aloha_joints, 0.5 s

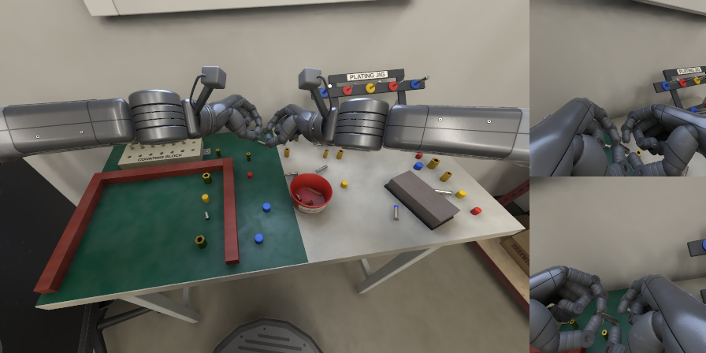R joints 113 33 -103 110 50 -35 122, 542 59 100, 0 77 -64, 100 0 0, 8, tips 18 30 106, 18 64 108, 6 43 74, -10 41 65, -22 39 59. L joints 115 52 -102 121 49 -41 113, 540 68 117, 18 -68 -71, -98 -12 -13, 0, tips 17 -36 106, 19 -54 108, 7 -45 62, -10 -42 56, -22 -41 51. Torso joints 179. Base. Camera 162 11 406, 64 9 -76, 12 -99 -2
[2.012, 0.913, -1.781, 2.117, 0.849, -0.719, 1.968, 0.00, 0.017, -0.036, 0.106, 0.019, -0.054, 0.108, 0.007, -0.045, 0.062, -0.010, -0.042, 0.056, -0.022, -0.041, 0.051, 1.967, 0.572, -1.798, 1.916, 0.877, -0.613, 2.125, 0.08, 0.018, 0.030, 0.106, 0.018, 0.064, 0.108, 0.006, 0.043, 0.074, -0.010, 0.041, 0.065, -0.022, 0.039, 0.059, 0.179, 0.000, 0.000, 0.000]

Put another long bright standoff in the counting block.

[2.141, 0.980, -1.886, 2.046, 1.112, -0.746, 1.583, 0.00, 0.018, -0.042, 0.104, 0.020, -0.048, 0.105, 0.007, -0.045, 0.062, -0.011, -0.042, 0.056, -0.021, -0.041, 0.051, 2.048, 0.731, -1.856, 2.028, 0.956, -0.595, 2.045, 0.11, 0.018, 0.028, 0.106, 0.018, 0.066, 0.108, 0.006, 0.044, 0.074, -0.010, 0.040, 0.066, -0.021, 0.039, 0.059, 0.179, 0.000, 0.000, 0.000]
